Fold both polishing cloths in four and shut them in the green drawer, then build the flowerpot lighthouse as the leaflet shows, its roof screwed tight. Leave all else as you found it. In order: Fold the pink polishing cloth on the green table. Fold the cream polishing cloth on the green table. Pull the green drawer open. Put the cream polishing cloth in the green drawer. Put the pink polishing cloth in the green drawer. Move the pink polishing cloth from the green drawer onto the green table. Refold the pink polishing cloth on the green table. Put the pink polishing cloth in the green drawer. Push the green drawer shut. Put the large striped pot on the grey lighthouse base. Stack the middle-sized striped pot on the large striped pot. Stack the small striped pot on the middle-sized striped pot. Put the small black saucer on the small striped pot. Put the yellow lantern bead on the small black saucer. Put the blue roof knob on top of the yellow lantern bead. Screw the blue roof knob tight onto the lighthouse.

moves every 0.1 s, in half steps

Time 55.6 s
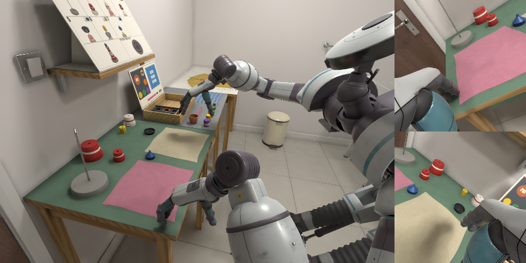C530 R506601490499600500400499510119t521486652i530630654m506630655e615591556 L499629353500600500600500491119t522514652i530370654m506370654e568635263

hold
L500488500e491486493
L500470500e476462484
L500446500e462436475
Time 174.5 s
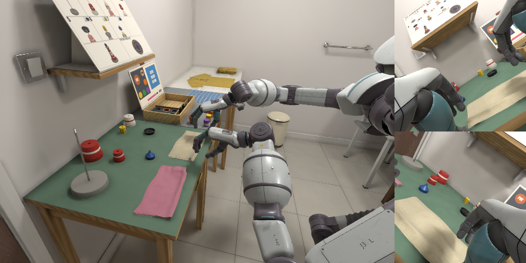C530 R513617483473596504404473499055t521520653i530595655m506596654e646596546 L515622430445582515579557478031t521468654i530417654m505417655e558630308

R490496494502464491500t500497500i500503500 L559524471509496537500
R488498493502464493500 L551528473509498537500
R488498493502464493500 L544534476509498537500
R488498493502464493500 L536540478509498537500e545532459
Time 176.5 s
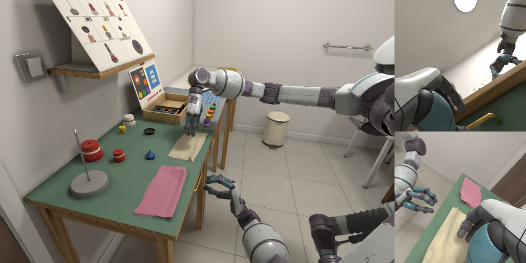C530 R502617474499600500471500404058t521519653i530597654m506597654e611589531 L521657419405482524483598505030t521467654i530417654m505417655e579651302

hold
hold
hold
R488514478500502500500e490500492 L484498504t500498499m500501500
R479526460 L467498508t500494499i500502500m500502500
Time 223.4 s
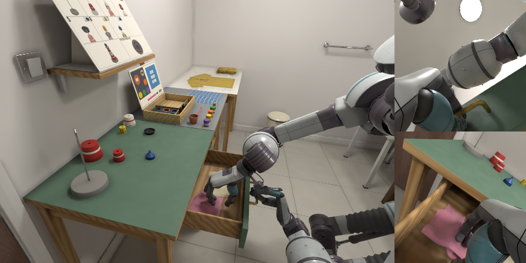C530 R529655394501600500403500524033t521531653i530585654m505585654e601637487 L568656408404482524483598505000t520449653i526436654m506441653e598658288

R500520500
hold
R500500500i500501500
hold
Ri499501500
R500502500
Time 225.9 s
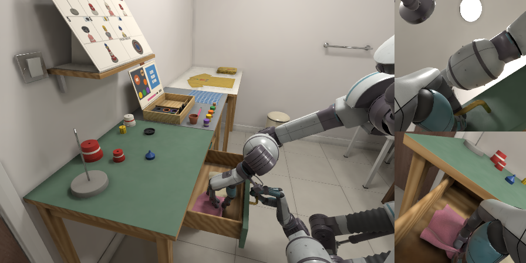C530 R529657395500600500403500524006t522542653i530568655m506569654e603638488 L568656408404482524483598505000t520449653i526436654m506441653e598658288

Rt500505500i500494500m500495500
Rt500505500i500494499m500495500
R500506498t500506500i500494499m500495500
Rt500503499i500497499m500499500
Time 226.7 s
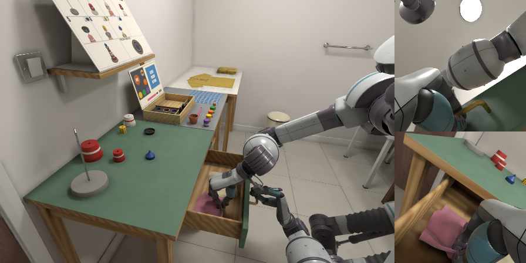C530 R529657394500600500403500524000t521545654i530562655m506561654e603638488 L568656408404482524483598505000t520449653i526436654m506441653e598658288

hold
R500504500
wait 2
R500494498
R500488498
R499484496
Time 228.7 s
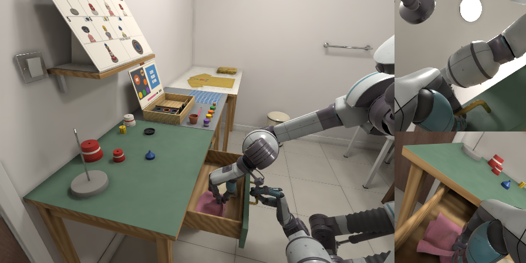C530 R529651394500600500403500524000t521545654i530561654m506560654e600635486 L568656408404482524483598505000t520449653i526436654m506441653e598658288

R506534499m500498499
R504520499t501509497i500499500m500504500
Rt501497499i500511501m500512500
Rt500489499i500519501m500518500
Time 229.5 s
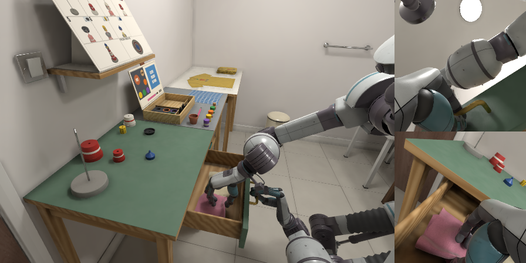C530 R529654394499600500403499524030t521533653i530584655m506582654e602638487 L568656408404482524483598505000t520449653i526436654m506441653e598658288

hold
hold
R500498500
R498480500500498500500
R495462503500492500500
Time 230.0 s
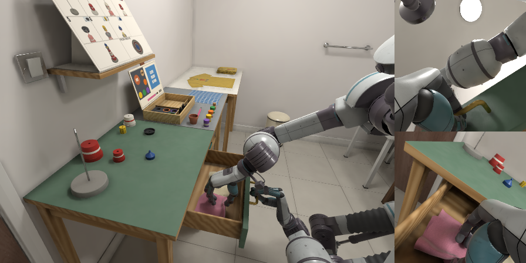C530 R529652394499600500403499523030t521532653i530583654m506583655e602637487 L568656408404482524483598505000t520449653i526436654m506441653e598658288

R496460507500482500500e489472523
R497470511500472500500
R497478513500466498500
R497484513500464498500
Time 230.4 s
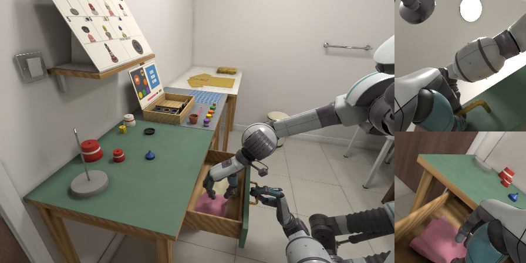C530 R528645396500600501400500502030t521532653i530583654m506583655e601632493 L568656408404482524483598505000t520449653i526436654m506441653e598658288

R497490513500464500500
R499490513498464500500
R499492513498464499500e515476542
R499494513498464499500
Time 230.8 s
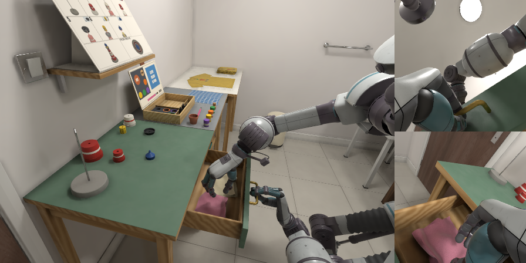C530 R527643399499600501403500475030t521532653i530583654m506583655e604627502 L568656408404482524483598505000t520449653i526436654m506441653e598658288

R497494511498464500500
R497496513500464500500t500499500i500502500m500502500
R497498513500464498500t500496500i500504500m500504500
R497498511498464499500
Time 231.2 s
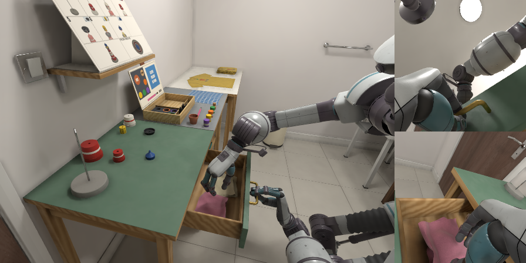C530 R527643401499600501413500450035t521531653i530586654m506586655e606623508 L568656408404482524483598505000t520449653i526436654m506441653e598658288

R499498511498464499500t500497500
R497498513500464500500
R497500511500464500500e503478520
R497500511500464498500
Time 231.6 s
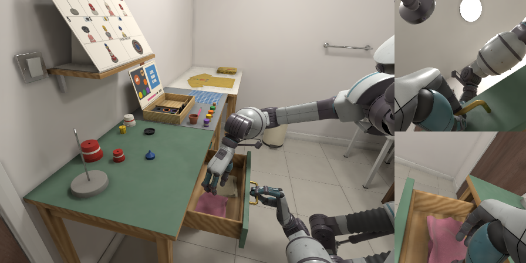C530 R526643404499600501430500428038t521529653i530587654m506587655e607619513 L568656408404482524483598505000t520449653i526436654m506441653e598658288

R497500511498464499500
R497502511498464499500
R497502511500464500500
R496502509500464500500
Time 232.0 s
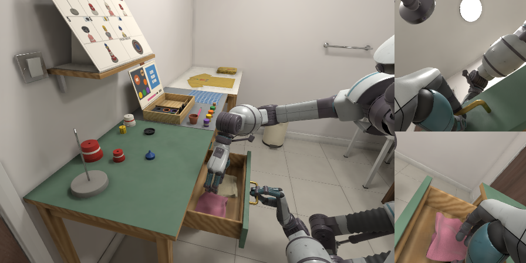C530 R526643406499600500452500412038t521529653i530587654m506587655e607616514 L568656408404482524483598505000t520449653i526436654m506441653e598658288

R496502509500464498500
R496502509500466498500
R496502507500474500500
R499502504500482500500
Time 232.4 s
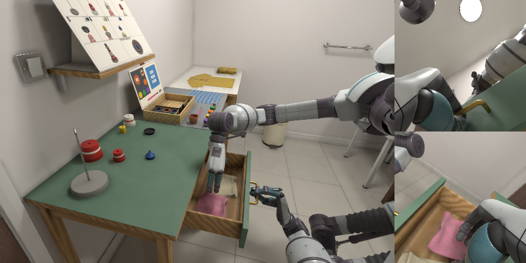C530 R525643408499600500473499404038t521529653i530587654m506587655e605615513 L568656408404482524483598505000t520449653i526436654m506441653e598658288

R501500504
hold
R500500500502500500500
hold
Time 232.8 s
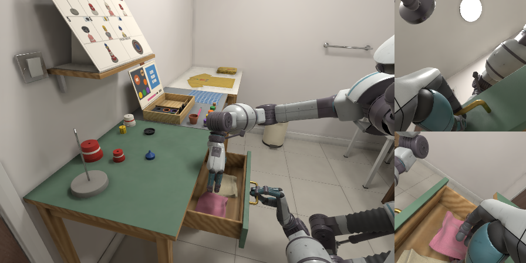C530 R525643408499600500475500403038t521529653i530587654m506587655e604614513 L568656408404482524483598505000t520449653i526436654m506441653e598658288

hold
R499508480t500499500i500501500m500501500e491500490
R498518459e482506478
R498524451500498498500
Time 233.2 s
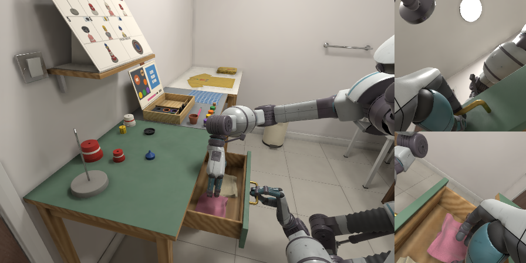C530 R524646403500600500475500403039t521528653i530588654m506588655e602615511 L568656408404482524483598505000t520448653i526436654m506441653e598658288

R499528457
R499530473
R500532485
R500532494
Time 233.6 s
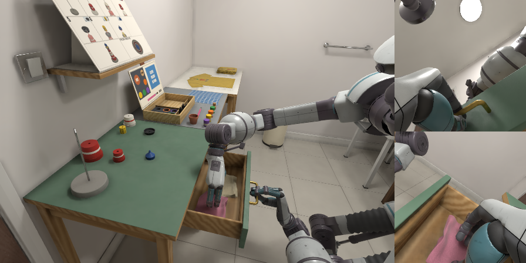C530 R524653397501600500476500403039t521528653i530588654m506588655e601618506 L568656408404482524483598505000t520448653i526436654m506441653e598658288

R501528496
R501516498
hold
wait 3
R500502500i500500501
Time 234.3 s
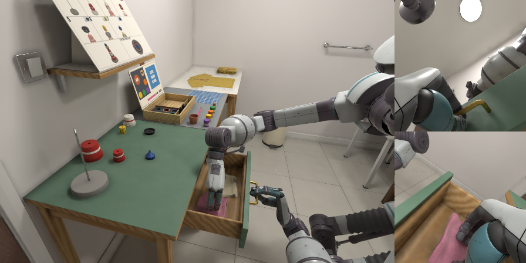C530 R524655397500600500476500403039t521528653i530588654m506588655e601620506 L568656408404482524483598505000t520448653i526436654m506441653e598658288

R500506500
R500508500
hold
R500504500i500501500
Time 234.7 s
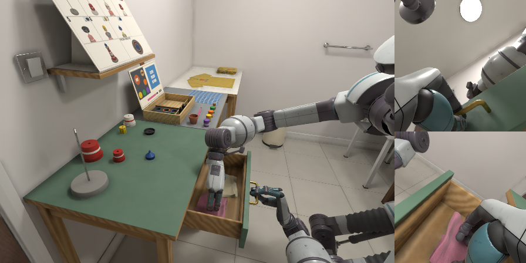C530 R524656397500600500476500403039t521528653i530588655m506588654e602621506 L568656408404482524483598505000t520448653i526436654m506441653e598658288

R500504500
R500504500m499501500
Ri500501499
hold
hold
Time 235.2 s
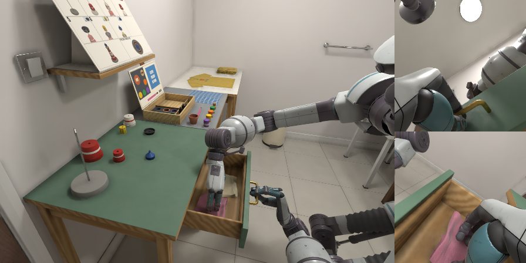C530 R524657397500600500476500403040t521528653i530589654m505588654e602621505 L568656408404482524483598505000t520448653i526436654m506441653e598658288

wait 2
R500504500i499499500
Rt501499500
R500506500m501500500
Ri500500501
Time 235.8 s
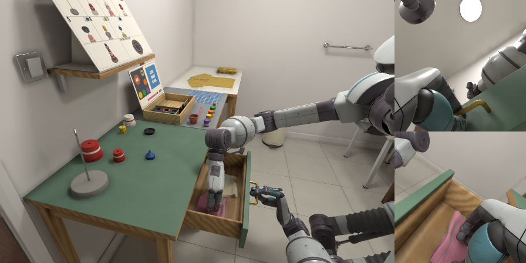C530 R524657397500600500476500403040t522527653i529588654m506588654e602621505 L568656408404482524483598505000t520449653i526436654m506441653e598658288

R500506500
Rm500501501
hold
R500508500i501500500
Rt500501500
hold
Ri500501500
Rt500503500i500496500m500497500
Rt500505500i500495500m500495500
hold
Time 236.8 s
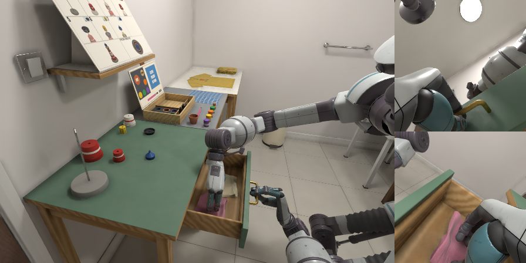C530 R524657397500600499476499403036t522529653i530586655m506586654e602621505 L568656408404482524483598505000t520449653i526436654m506441653e598658288

Rt499505500i500495500m500496500
Rt499504500i500495500m500496500
Rt500504500i500495500m500496500
Rt500504500i500494500m500496500
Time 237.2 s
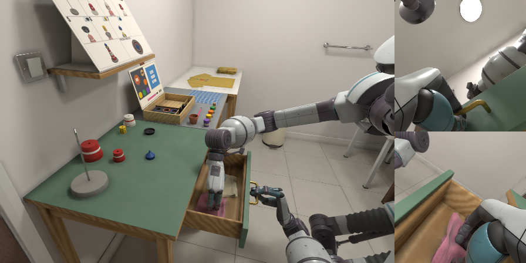C530 R524657397500600499476499403027t521534653i530581655m506581654e602621505 L568656408404482524483598505000t520449653i526436654m506441653e598658288

Rt500505500i500494500m500496501
Rt500505500i500494500m500496501
Rt500505500i500493500m500496500
Rt500505500i500493500m500495500
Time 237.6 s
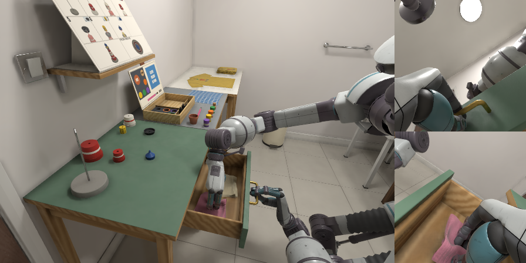C530 R524657397500600499476499403017t521539654i530576655m506576655e602621505 L568656408404482524483598505000t520449653i526436654m506441653e598658288

Rt500506500i500493500m500495500
Rt500506500i500498499m500495500
Rt500507500m500495500
Rt500508499m500494500
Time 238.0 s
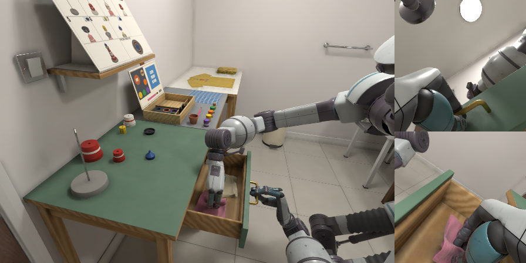C530 R524657397500600499476500403010t521542654i530573655m506571655e602621505 L568656408404482524483598505000t520449653i526436654m506441653e598658288

Rt500503499
R500508500t500506498i500497499m500498499
Rt501511497i500494498m500498498
R500508502t501516496i500492498m500497498
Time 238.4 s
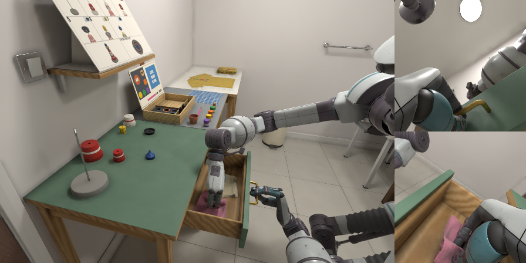C530 R524657397500600500476500403007t521544654i530572655m506569655e602621505 L568656408404482524483598505000t520449653i526436654m506441653e598658288

Rt502517495i499491497m500496498
hold
hold
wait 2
R500494500
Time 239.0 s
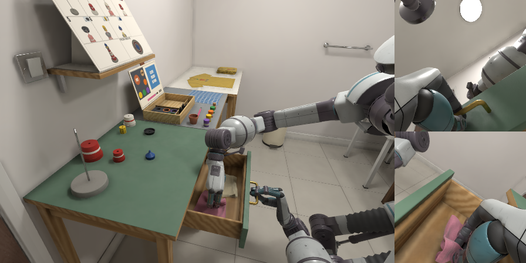C530 R524657397500600500476500403003t521547653i529571654m506570654e602621505 L568656408404482524483598505000t520449653i526436654m506441653e598658288

R501488498
R503478495498500500500t502513496
R504468491496500501500
R505456488492502502500
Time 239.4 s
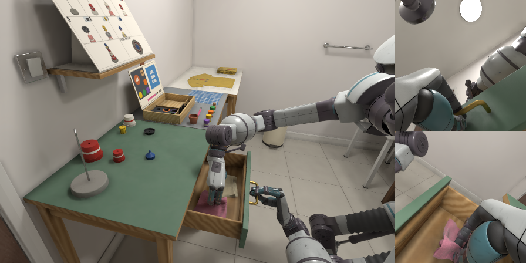C530 R525651396500600498476498403002t521548653i529571654m506570654e601620506 L568656408404482524483598505000t520448653i526436654m506441653e598658288

R508450483490500502500
R508446482488500503500
R506444482488500503500
R504444484488500503500
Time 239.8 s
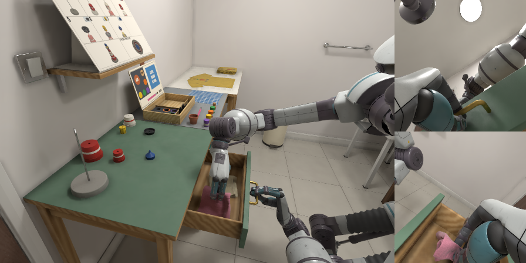C530 R526639392497599490476489404002t521548653i529571654m506570654e601619506 L568656408404482524483598505000t520449653i526436654m506441653e598658288

R502446485490500502500
R502452485490500502500e492488502
R501458487492500502500
R500476494
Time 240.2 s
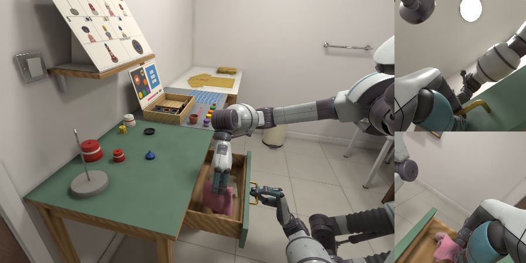C530 R527630389496599484476483404002t521548653i529571654m506570654e600617506 L568656408404482524483598505000t520449653i526436654m506441653e598658288

hold
hold
hold
hold
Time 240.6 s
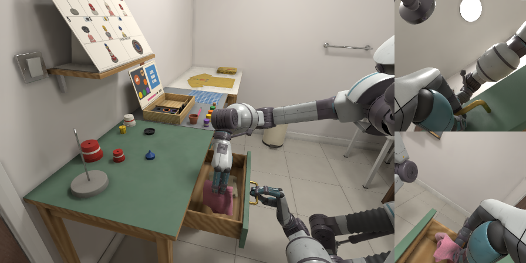C530 R527630389496599484476483404002t521548653i529571654m506570654e599616506 L568656408404482524483598505000t520448653i526436654m506441653e598658288

hold
hold
hold
hold
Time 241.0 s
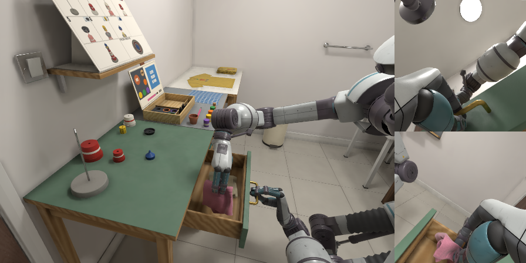C530 R527630389496599484476483404002t521548653i529571654m506570654e599617506 L568656408404482524483598505000t520448653i526436654m506441653e598658288

hold
hold
hold
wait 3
R504476507
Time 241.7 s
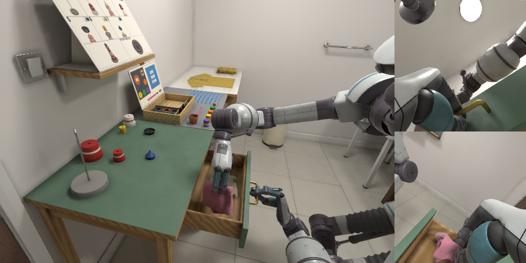C530 R527630389496599484476483404002t521548653i529571654m506570654e599617506 L568656408404482524483598505000t520448653i526436654m506441653e598658288

R506452515
R508434523498500500500
R507428527
R505428536
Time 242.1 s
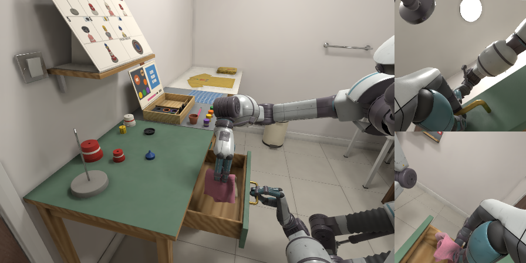C530 R528617393495598483476482405002t521548653i529571654m506570654e599611509 L568656408404482524483598505000t520448653i526436654m506441653e598658288

R501430543
R495442555
R491454562e514468531
R490468556
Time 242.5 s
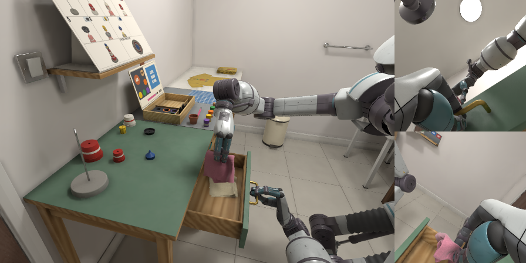C530 R527604404495598483476482405002t521548653i529571654m506570654e600604515 L568656408404482524483598505000t520448653i526436654m506441653e598658288

R492478543
R497490521
hold
hold
hold
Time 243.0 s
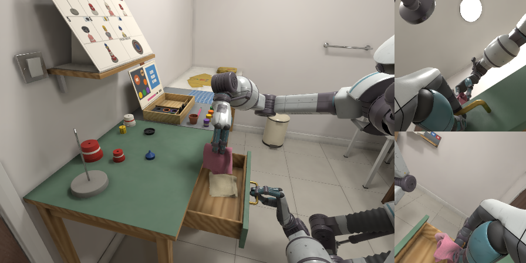C530 R527601410496598483476482405002t521548653i529571654m506570654e602602518 L568656408404482524483598505000t520448653i526436654m506441653e598658288

R500498500
hold
R496500501
R481500515
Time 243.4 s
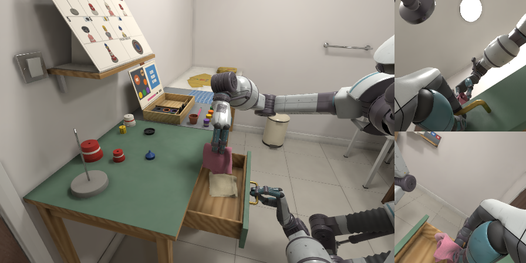C530 R526601411496598483476482405002t521548653i529571654m506570654e602602518 L568656408404482524483598505000t520448653i526436654m506441653e598658288

R460500531
R440498548498500500500
R426500558
R419500564498500500500e485486491
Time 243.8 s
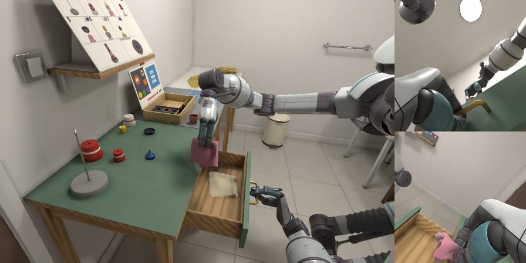C530 R512601422496598481476481405002t521548653i529571654m506570654e600601516 L568656408404482524483598505000t520448653i526436654m506441653e598658288

R419502562496500501500e483484490
R427510562
R435520562497502503500
R445530559495502503500
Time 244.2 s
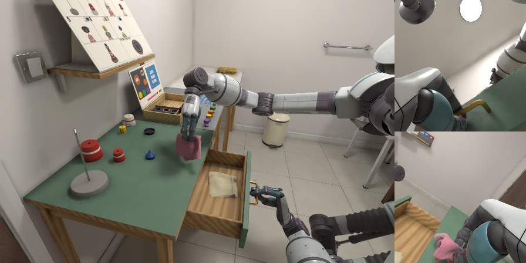C530 R497604435495597478476477406002t521548653i529571654m506570654e597599514 L568656408404482524483598505000t520448653i526436654m506441653e598658288

R455540559495500503500
R465544556497500503500
R475544554497500503500
R486540551
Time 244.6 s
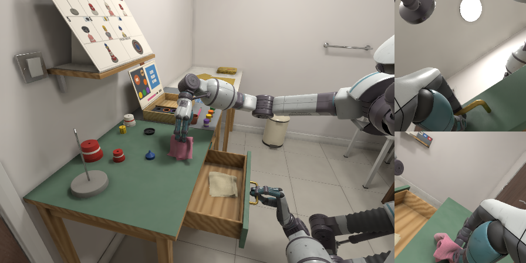C530 R490614447494596474477473406002t521548653i529571654m506570654e597603513 L568656408404482524483598505000t520448653i526436654m506441653e598658288

R498536550e516506514
R506530548e520504520
R510532547502502500500e521506519
R512532547504502499500
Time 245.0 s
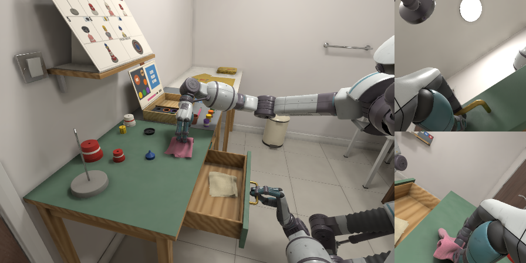C530 R491621458494597475476474406002t521548653i529571654m506570654e602604516 L568656408404482524483598505000t520448653i526436654m506441653e598658288

R512530547504500499500
R510526541
R509522535t502512496
R507512519502500500500t501504498i500498499m500501499
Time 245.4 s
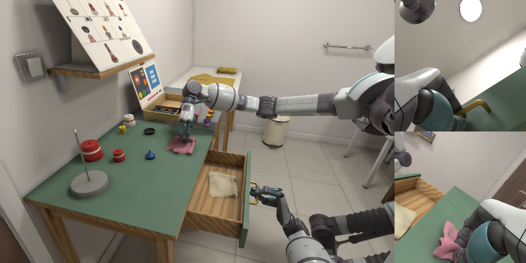C530 R493626466494597476476475406002t521548653i529571654m506570654e605606519 L568656408404482524483598505000t520448653i526436654m506441653e598658288

R503504505t501490500i501509500m500511500
Rt500481500i501516500m500513499
Rt500479500i500517500m500515500
Rt500487500i500511500m500511500
